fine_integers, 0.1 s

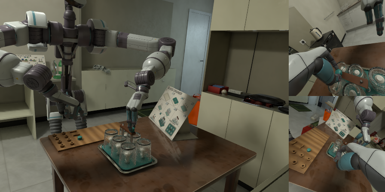R 567 -132 194, 0 -1 -100, -1 100 -1, 0, tips 44 96 117, 40 136 150, 7 50 80. L 680 144 182, 4 -3 -100, -72 69 -5, 8, tips 22 -39 153, 24 -80 156, 9 -56 86. Base. Camera 1494 -330 572, -81 53 -24, 53 85 7
56680,-13206,19421,-233,31371,-125,0,4378,9579,11700,4026,13570,14992,717,4988,7970,67989,14364,18230,-12192,28667,-617,797,2192,-3941,15337,2435,-7987,15553,884,-5570,8636,0,0,0

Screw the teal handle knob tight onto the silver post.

56703,-13192,19405,-234,31373,-126,0,4386,9545,11725,4020,13566,14995,716,4990,7960,67996,14403,18145,-12192,28672,-607,0,1591,-4941,15137,3135,-6987,15253,881,-5572,8608,-13,4,2
